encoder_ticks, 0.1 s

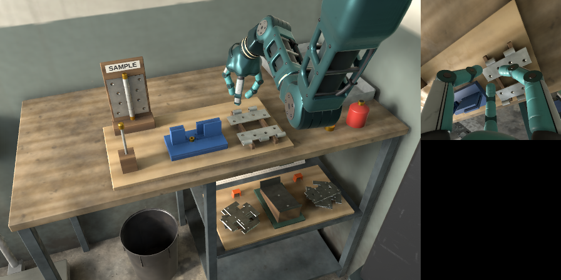R joints 25 14 89 29 -66 138, 519 -143 100, 12 0 -99, -97 -23 -12, 34, tips 0 -26 153, 22 13 152, -22 13 152. Torso joints 834. Base. Camera -194 428 698, 64 -42 -64, -56 -83 -2
2333,2204,3066,2376,1303,3618,34,0,-26,153,22,13,152,-22,13,152,834,0,0,2048

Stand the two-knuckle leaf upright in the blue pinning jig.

2337,2205,3045,2326,1361,3698,34,0,-26,153,22,13,152,-22,13,152,834,0,0,2048
